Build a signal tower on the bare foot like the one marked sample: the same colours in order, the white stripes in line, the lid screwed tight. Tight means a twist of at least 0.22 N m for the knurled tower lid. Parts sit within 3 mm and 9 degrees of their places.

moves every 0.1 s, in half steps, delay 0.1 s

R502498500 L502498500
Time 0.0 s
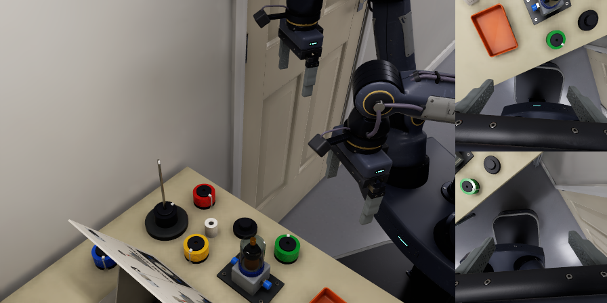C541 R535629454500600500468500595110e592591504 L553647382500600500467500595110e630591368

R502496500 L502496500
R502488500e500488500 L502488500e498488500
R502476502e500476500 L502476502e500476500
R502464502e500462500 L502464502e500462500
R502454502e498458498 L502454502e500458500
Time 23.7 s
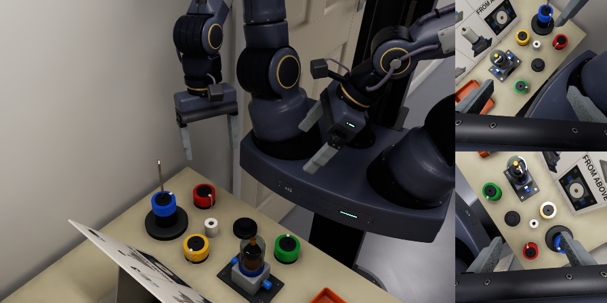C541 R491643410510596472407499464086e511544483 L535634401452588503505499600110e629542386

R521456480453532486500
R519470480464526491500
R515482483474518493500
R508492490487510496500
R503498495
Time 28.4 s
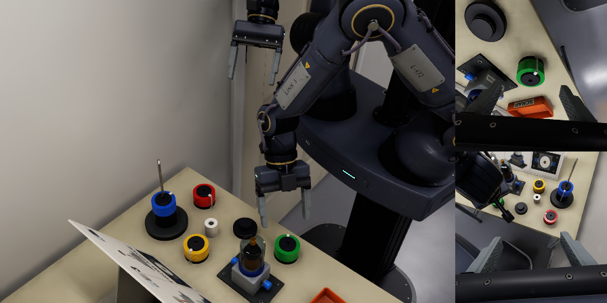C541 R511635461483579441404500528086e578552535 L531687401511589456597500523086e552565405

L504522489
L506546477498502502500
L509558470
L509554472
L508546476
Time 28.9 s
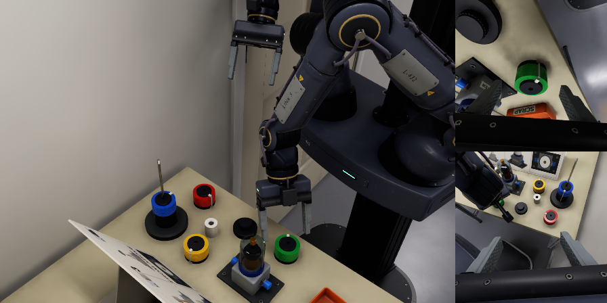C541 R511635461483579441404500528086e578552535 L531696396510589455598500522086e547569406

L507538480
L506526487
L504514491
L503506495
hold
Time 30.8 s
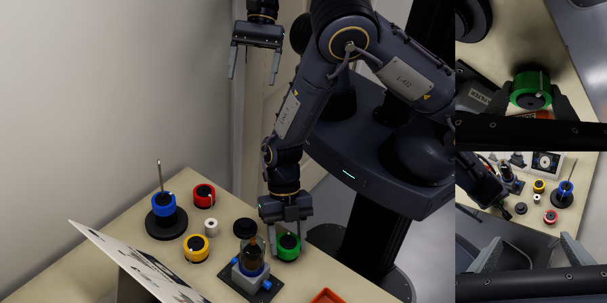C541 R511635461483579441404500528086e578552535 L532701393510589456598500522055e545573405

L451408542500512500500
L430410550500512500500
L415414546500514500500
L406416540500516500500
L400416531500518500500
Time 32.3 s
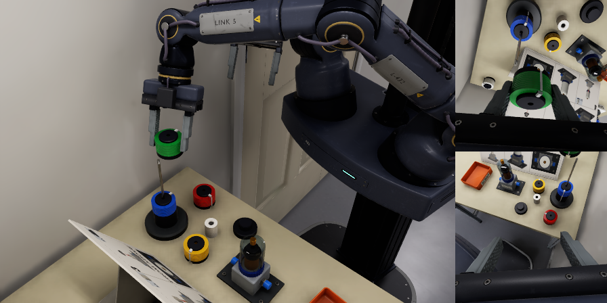C541 R511635461483579441404500528086e578552535 L466643413487589457595499470055e545573410

hold
hold
hold
hold
hold
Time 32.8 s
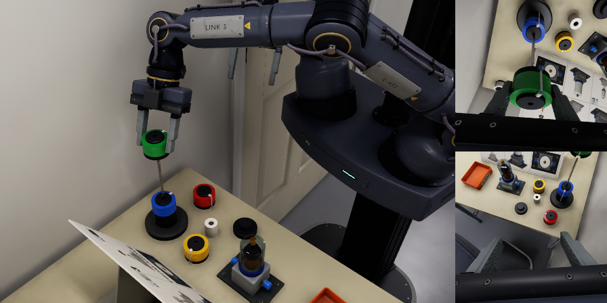C541 R511635461483579441404500528086e578552535 L461645414484589458593500464055e542576412

L502512500498502500500
L504522499
L504528501
L504524499
L504524499
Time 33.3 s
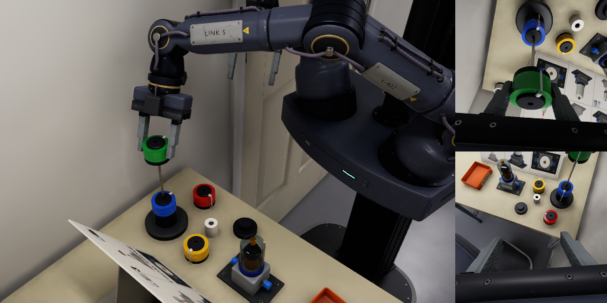C541 R511635461483579441404500528086e578552535 L461650415484589457593499463055e541577412

L502522498
L502524500
L504528499
L504544499
L504558499
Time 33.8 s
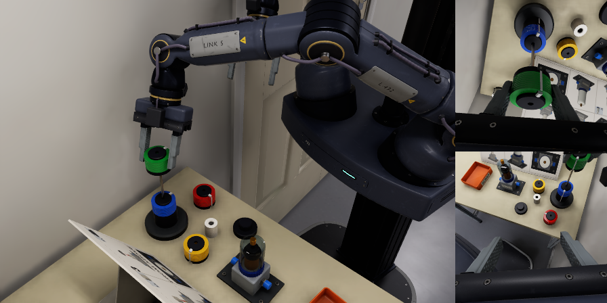C541 R511635461483579441404500528086e578552535 L461657414484589457593499464055e540580412

L504572499
L502572502
L502574500
L502568500
L504548499
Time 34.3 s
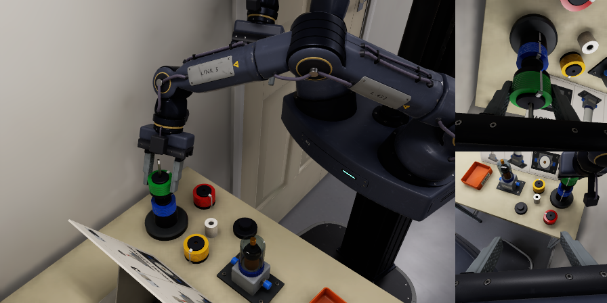C541 R511635461483579441404500528086e578552535 L461676414484589457593499464055e536588413

L504530499
L504516499
L502512500
L502504500
hold
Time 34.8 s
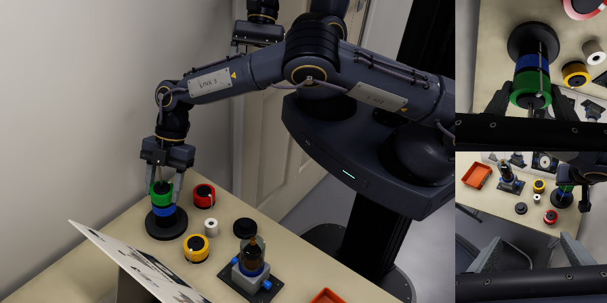C541 R511635461483579441404500528086e578552535 L461682414483589457593500464055e534592414

hold
L504504499500500500531
hold
hold
hold
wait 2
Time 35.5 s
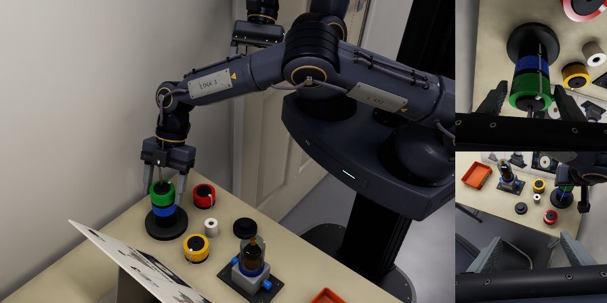C541 R511635461483579441404500528086e578552535 L461683414483589457593500464076e534592414

hold
hold
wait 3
L506476511
L511452524
L520430541506500499500
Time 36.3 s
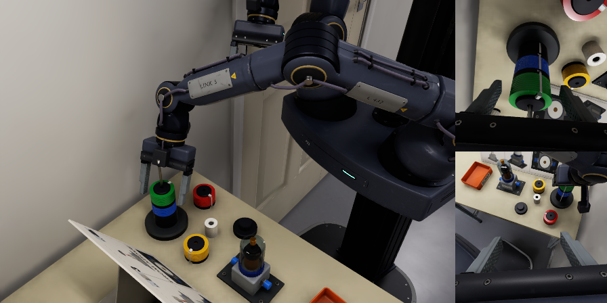C541 R511635461483579441404500528086e578552535 L461680416483589457593500464086e535589415

L532434551513498495500
L552476559529492491500e515472471
L569526564544486484500
L579556552550482483500
L572558535544480488500
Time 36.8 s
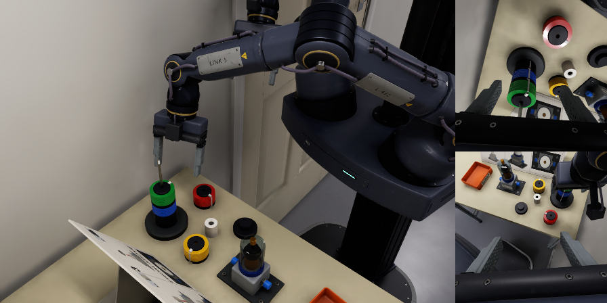C541 R511635461483579441404500528086e578552535 L471674428491596474595500468086e538583410

L559554523535482491500
L539540515523486494500
L522524508514492497500
hold
L504500499
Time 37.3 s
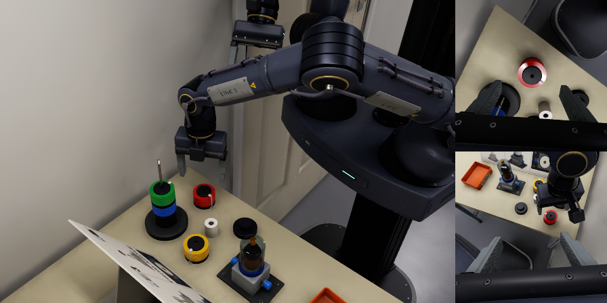C541 R511635461483579441404500528086e578552535 L483685434500600500598500481086e539585398

hold
L504502499
L504524499500502500500
L504550497
L502564498
L502560500
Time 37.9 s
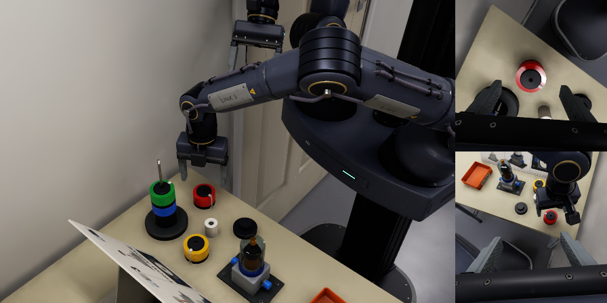C541 R511635461483579441404500528086e578552535 L484691434500600500598500480086e538587398

L504550501
L504540499
L502530500
L500518500500500500500
L502508500
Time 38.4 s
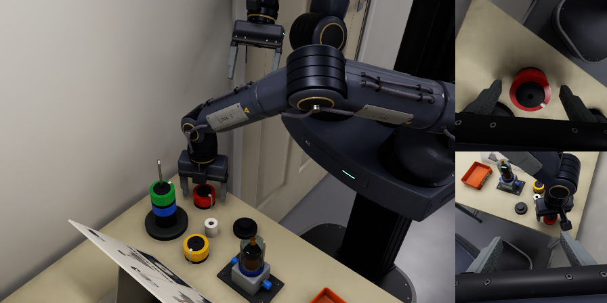C541 R511635461483579441404500528086e578552535 L484703434500600500598500480086e534595400

hold
hold
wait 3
L502496502
hold
hold
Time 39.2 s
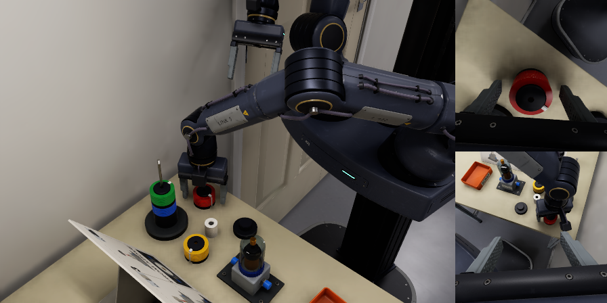C541 R511635461483579441404500528086e578552535 L484704434500600500598500480086e534596400

hold
L504498499500500500462
hold
hold
hold
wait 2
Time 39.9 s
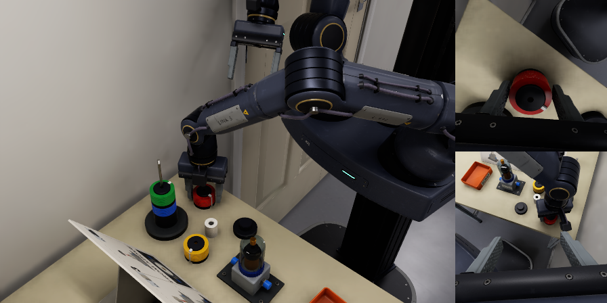C541 R511635461483579441404500528086e578552535 L484704434501600500598500480056e534596400

hold
hold
L502486500500500500504
L502464500
L500438500498492502500
L502420498498480502500
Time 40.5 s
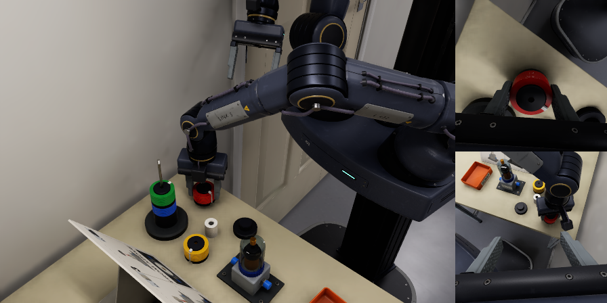C541 R511635461483579441404500528086e578552535 L484700434500600500598500481055e535594400

L500408498500464500500
L497410496502452500500
L493412495500444500500
L493414493500442500500
L490412490500442500500
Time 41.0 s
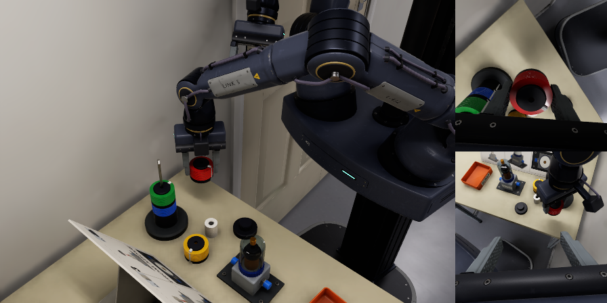C541 R511635461483579441404500528086e578552535 L482678433500600500598500518055e541580400

L488414488500442500500
L485416486500442500500
L481418485500440500500
L478424480500442500500
L473426475500442500500
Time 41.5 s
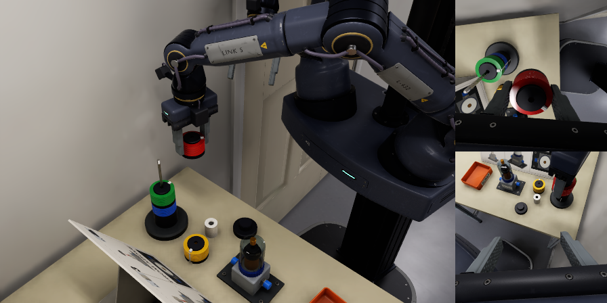C541 R511635461483579441404500528086e578552535 L478656430500600500575500566055e546571403

L468434469500444500500
L460444463500442500500
L455464456500444500500
L452486452500448500500
L457506457500456500500
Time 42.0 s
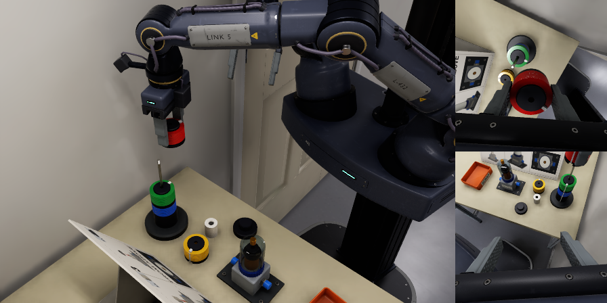C541 R511635461483579441404500528086e578552535 L468643421500600500534500594055e545573406

L472516471500468500500
L485514483498480500500
L497506493498490502500
hold
hold
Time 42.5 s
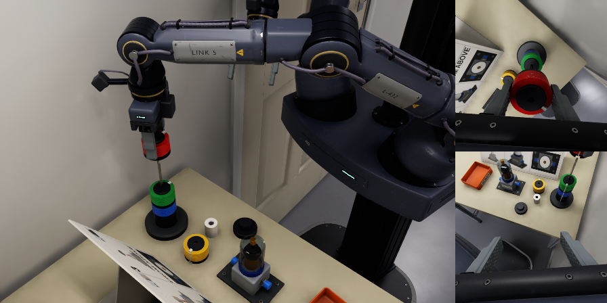C541 R511635461483579441404500528086e579552535 L462646416500600500513500599055e539581406

hold
L502508502
L502520502502500500500
L502528502
L502526500
L504524499
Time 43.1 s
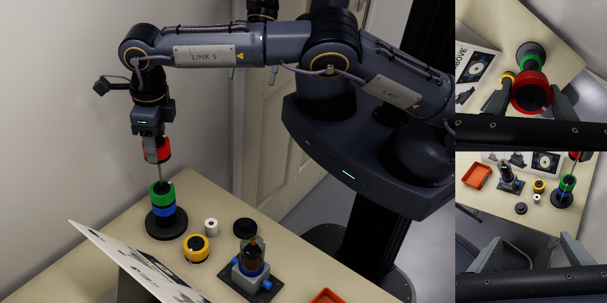C541 R511635461483579441404500528086e579552535 L462649416500600500513500599055e539582406

L504524499
L502522500
L502528500
L502540500
L504556499
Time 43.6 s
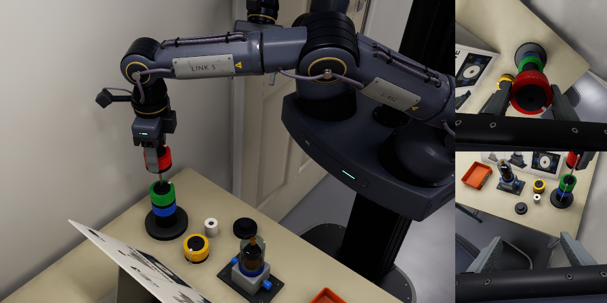C541 R511635461483579441404500528086e579552535 L461656416500600500513500599055e538584405

L504564499
L504562499
L502548500
L502530500
L502516498
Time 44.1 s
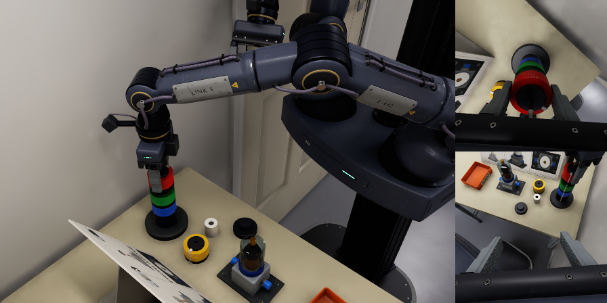C541 R511635461483579441404500528086e579552535 L462671416501600500513499599055e536589405

L502510498
hold
hold
L504502499500500500531
hold
hold
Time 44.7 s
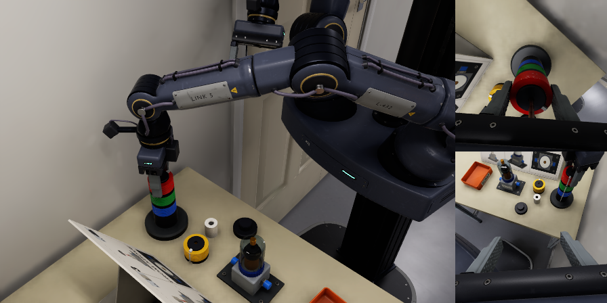C541 R511635461483579441404500528086e579552535 L462674416500600500513500599055e535590405

hold
hold
hold
L502496502
hold
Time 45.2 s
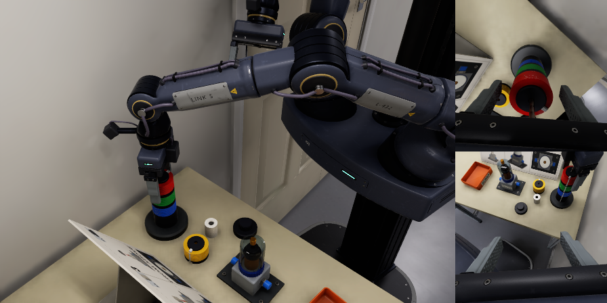C541 R511635461483579441404500528086e579552535 L462674416500600500513500599086e535591405

hold
hold
L504474499
L504446497
L504420497498504500500
L511418496498514500500
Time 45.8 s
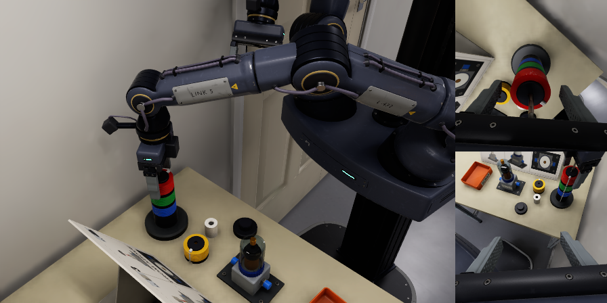C541 R511635461483579441404500528086e579552535 L462669416500600500513500599086e536588405

L534450486500534498500
L556488473499552496500
L562522460499560496500e530466445
L557536455500562498500
L544548451500562500500
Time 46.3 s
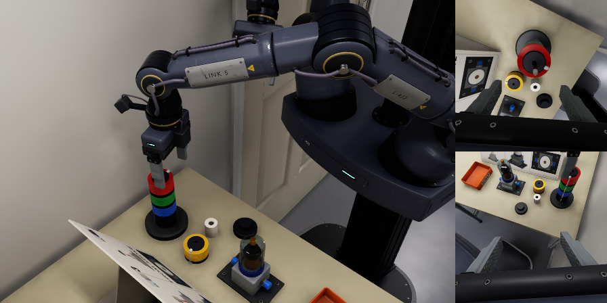C541 R511635461483579441404500528086e578552535 L472662410502600499549500587086e544577395

L534552451502562502500
L526556452503562504500
L521556457503562504500
L520556466502558502500
L519556472502554500500
